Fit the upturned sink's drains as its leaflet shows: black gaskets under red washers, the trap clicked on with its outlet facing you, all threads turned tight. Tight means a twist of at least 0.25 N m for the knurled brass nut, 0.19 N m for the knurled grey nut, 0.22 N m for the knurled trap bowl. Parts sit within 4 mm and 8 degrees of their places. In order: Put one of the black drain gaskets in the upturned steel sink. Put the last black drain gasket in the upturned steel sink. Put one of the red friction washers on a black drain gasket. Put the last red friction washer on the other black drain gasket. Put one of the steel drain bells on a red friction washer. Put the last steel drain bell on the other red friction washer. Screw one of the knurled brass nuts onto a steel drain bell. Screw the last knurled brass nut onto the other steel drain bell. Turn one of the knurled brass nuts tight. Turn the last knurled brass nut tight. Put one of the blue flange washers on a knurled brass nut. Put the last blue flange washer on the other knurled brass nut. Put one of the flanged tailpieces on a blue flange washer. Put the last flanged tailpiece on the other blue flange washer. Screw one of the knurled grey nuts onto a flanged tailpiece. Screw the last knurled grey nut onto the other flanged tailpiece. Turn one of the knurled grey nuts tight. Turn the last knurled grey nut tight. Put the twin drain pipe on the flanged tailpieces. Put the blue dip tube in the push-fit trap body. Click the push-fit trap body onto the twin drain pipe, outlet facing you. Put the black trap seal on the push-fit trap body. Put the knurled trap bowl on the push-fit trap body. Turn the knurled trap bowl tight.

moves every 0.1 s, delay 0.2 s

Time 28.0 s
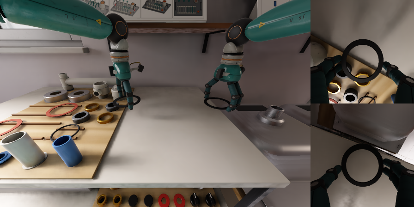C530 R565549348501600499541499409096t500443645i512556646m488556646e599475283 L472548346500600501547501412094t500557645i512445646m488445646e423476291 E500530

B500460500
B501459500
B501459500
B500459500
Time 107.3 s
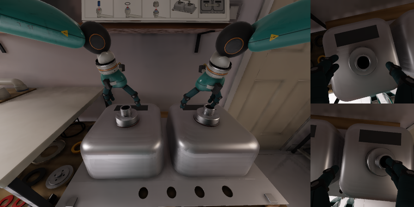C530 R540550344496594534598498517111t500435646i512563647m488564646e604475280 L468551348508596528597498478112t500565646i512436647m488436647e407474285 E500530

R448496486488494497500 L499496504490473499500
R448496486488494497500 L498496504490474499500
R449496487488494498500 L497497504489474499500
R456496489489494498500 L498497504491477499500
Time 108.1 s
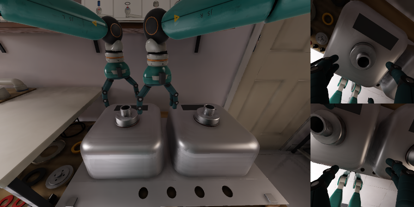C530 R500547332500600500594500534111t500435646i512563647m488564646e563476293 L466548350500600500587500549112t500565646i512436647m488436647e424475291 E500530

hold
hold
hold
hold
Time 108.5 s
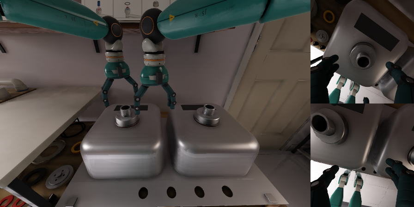C530 R500547332500600500594500534111t500435646i512563647m488564646e562476293 L466548350500600500587500550112t500565646i512436647m488436647e424475291 E500530

B500501500
B500502500
L500500500 B500504500
B500506500
B500508500
B500510500
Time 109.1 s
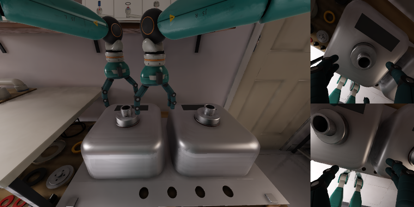C530 R500547332500600500594500534111t500435646i512563647m488564646e562476293 L466548350500600500587500550112t500565646i512436647m488436647e424475291 E500530

B500512500
B500513500
B500515501
B500516501
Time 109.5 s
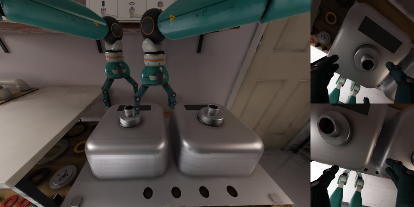C530 R500547332500600500594500534111t500435646i512563647m488564646e562476293 L466548350500600500587500550112t500565646i512436647m488436647e423475291 E500530

B500518500
B500520500
B500521500
B500523500
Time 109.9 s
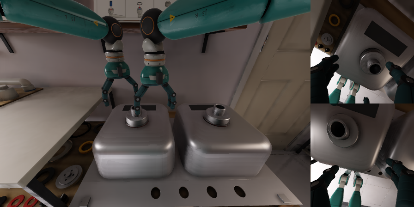C530 R500547332500600500594500534111t500435646i512563647m488564646e562476293 L466548350500600500587500550112t500565646i512436647m488436647e424475291 E500530

B501524500
B501525501
B500527501
B500529500
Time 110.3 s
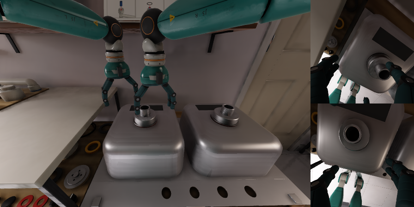C530 R500547332500600500594500534111t500435646i512563647m488564646e561476293 L466548350500600500587500550112t500565646i512436647m488436647e422475291 E500530

B500530500
B500531501
B500532501
B500533500
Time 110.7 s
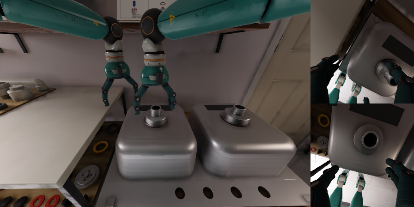C530 R500547332500600500594500534111t500435646i512563647m488564646e562476293 L466548350500600500587500550112t500565646i512436647m488436647e424475291 E500530

B500534500
B500534501
B500535501
B500537500
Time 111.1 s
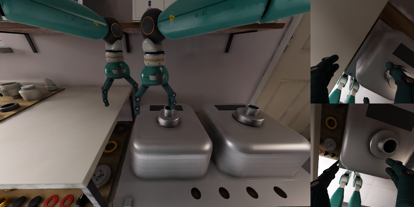C530 R500547332500600500594500534111t500435646i512563647m488564646e560476293 L466548350500600500587500550112t500565646i512436647m488436647e422475291 E500530

B501538500
B501538501
B500539501
B500539501
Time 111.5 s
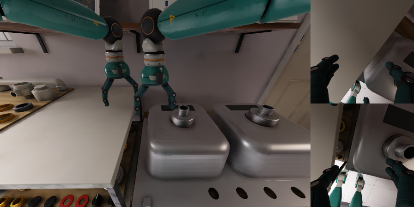C530 R500547332500600500594500534111t500435646i512563647m488564646e562476293 L466548350500600500587500550112t500565646i512436647m488436647e424475291 E500530

B500539500
B500540500
B500541501
B500541501
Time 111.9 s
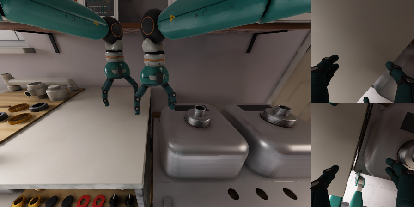C530 R500547332500600500594500534111t500435646i512563647m488564646e562476293 L466548350500600500587500550112t500565646i512436647m488436647e424475291 E500530

B500540501
B501540500
B501541500
B500541501
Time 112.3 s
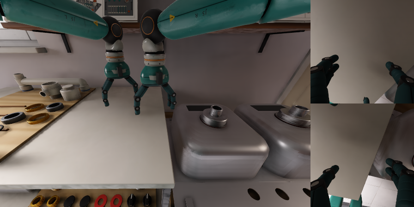C530 R500547332500600500594500534111t500435646i512563647m488564646e562476293 L467548350500600500587500550112t500565646i512436647m488436647e424475291 E500530

B500540501
B500540501
B500540500
B500539500
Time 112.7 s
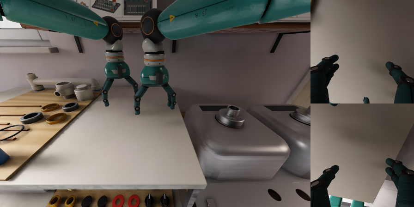C530 R500547332500600500594500534111t500435646i512563647m488564646e563476293 L467548350500600500587500550112t500565646i512436647m488436647e424475291 E500530

B500539501
B500538501
B500537501
B501537500
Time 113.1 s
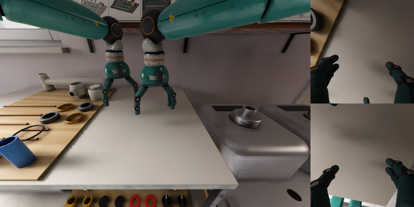C530 R500547332500600500594500534111t500435646i512563647m488564646e560476293 L466548350500600500587500550112t500565646i512436647m488436647e422475291 E500530

B501536500
B500535500
B500534501
B500534501
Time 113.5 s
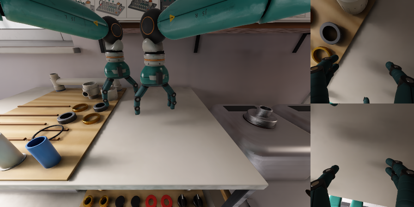C530 R500547332500600500594500534111t500435646i512563647m488564646e561476293 L467548350500600500587500550112t500565646i512436647m488436647e422475291 E500530

B500533501
B500531500
B500530500
B500528500
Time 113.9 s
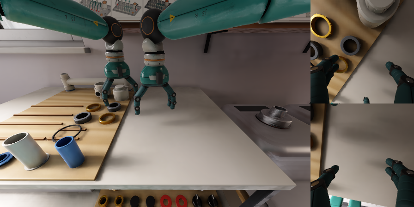C530 R500547332500600500594500534111t500435646i512563647m488564646e562476293 L467548350500600500587500550112t500565646i512436647m488436647e424475291 E500530

B500527501
B500526501
B500525500
B501523500
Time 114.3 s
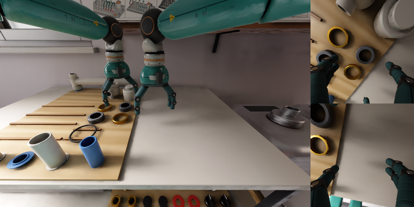C530 R500547332500600500594500534111t500435646i512563647m488564646e561476293 L466548350500600500587500550112t500565646i512436647m488436647e422475291 E500530

B501521500
B500520501
B500519501
B500517500
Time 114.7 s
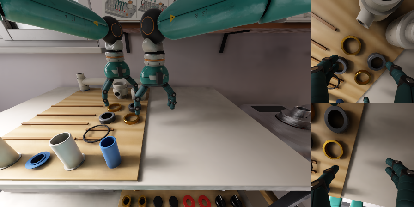C530 R500547332500600500594500534111t500435646i512563647m488564646e561476293 L467548350500600500587500550112t500565646i512436647m488436647e423475291 E500530

B500515500
B500514500
B500512500
B500510500
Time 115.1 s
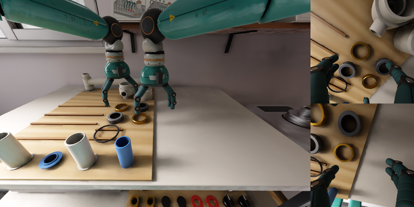C530 R500547332500600500594500534111t500435646i512563647m488564646e562476293 L467548350500600500587500550112t500565646i512436647m488436647e424475291 E500530

B500508500
B500506500
B500505500
hold
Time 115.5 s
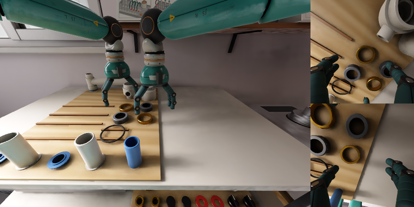C530 R500547332500600500594500534111t500435646i512563647m488564646e562476293 L467548350500600500587500550112t500565646i512436647m488436647e424475291 E500530

B500501500
hold
hold
hold
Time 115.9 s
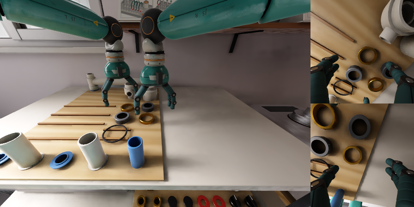C530 R500547332500600500594500534111t500435646i512563647m488564646e562476293 L467548350500600500587500550112t500565646i512436647m488436647e424475291 E500530

hold
R505504503t500508499i500494499m500492500 L503503503t500491500i500506500m500506500
R510508506t500512499i500490499m500487500 L506505505t500486500i500511500m500511500
R509507504t500511500i500489500m500488500 L507506506t500488500m500511500
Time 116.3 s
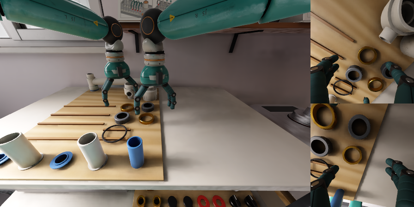C530 R500547333500600500594500534108t500437646i512562647m488562646e563477293 L467549351500600500587500550109t500564646i512437647m488437647e425475291 E500530

R503502501t500507500i500488500m500488500 L506504505t500493500i500510500m500511500
Rt500504500i500488500m500489500 L503502503t500497500i500511500m500511500
Rt500504500i500495500m500495500 Lt500497500i500511500m500510500
Rt500506500i500495500m500495500 L500500500t500495500i500504500m500504500
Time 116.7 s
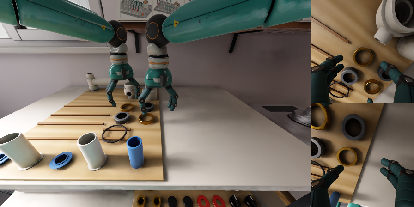C530 R503549334500600500594500534082t500448645i512547647m488547646e564477293 L469550353500600500587500550084t500552646i512451647m488451647e429477292 E500530

Ri500499500m500499500 Lt500493500i500504500m500504500
Rt500502501i500494500m500494500 Lt500501500
Rt500501500i500498500m500498500 Lt500494500i500509499m500509499
Rt500503500m500499500 Lt500497500i500501500m500501500
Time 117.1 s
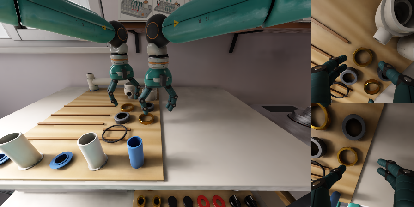C530 R503549334500600500594500534073t500453646i512543647m488543646e564477293 L469550353500600500587500550072t500546646i512457647m488457647e429477292 E500530

Rt500507500i500495500m500496500 Lt500500499
Rt500502500i500501500m500501500 L500502500t500499500i500497500m500497500
Rt500501500i500501500 L500510500t500499500
L500518500500500499500
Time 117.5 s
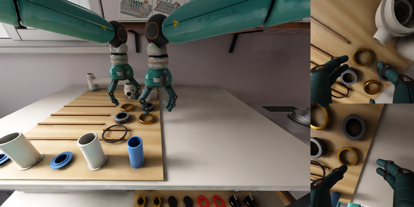C530 R502549334500600500594500534066t500457646i512540647m488540646e564477293 L469550353500600500587500550069t500545645i512459647m488459647e429477292 E500530

L500520501
L500517501
L500511500
hold
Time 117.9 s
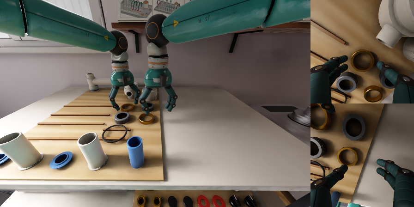C530 R502549334500600500594500534067t500457646i512542647m488542646e564477293 L469557353501600500587499550068t500544646i512458647m488458647e431480291 E500530

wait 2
Lt500495500i500505500m500505500
hold
Lt500495500i500505500m500505500
Lt500495500i500505500m500505500
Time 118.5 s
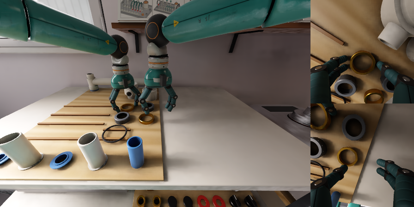C530 R503549334500600500594500534067t500457646i512542647m488542646e564477293 L469559353500600500587500550065t500541646i512459647m488459647e432482291 E500530

Lt500495500i500505500m500505500
Lt500501500i500505500m500505500
Li500505500m500505500
Li500505500m500505500
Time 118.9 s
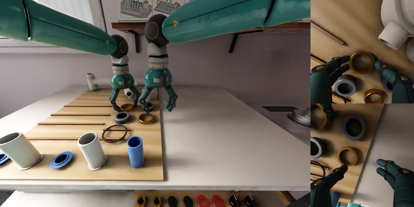C530 R502549334500600500594500534067t500457646i512542647m488542646e564477293 L469559353500600500587500550056t500536646i512463647m488463647e432482291 E500530

Li500505500m500505500
Li500505500m500505500
Li500505500m500505500
Li500505500m500501500
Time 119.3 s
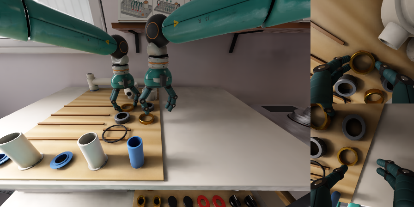C530 R502549334500600500594500534067t500457646i512542647m488542646e564477293 L469559353500600500587500550056t500539646i512466647m488466647e432482291 E500530

Lt500496499i500502499m500502499
Lt500489498i500507498m500507498
Lt500483497i500512497m500512497
Lt500483497i500514497m500513497
Lt500483497m500514498
Li500514497m500514497
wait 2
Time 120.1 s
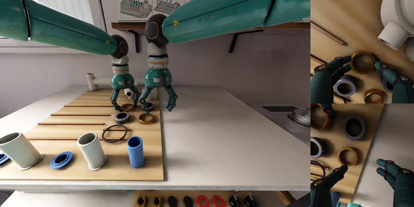C530 R502549334500600500594500534067t500457646i512542647m488542646e564477293 L469559353501600500587500550052t500537645i512468646m488468646e432482291 E500530

L500491500
L498483498500499500500
L489479492500496500500
R498500500 L480481485500493500500
R488501500 L475482482500491500500
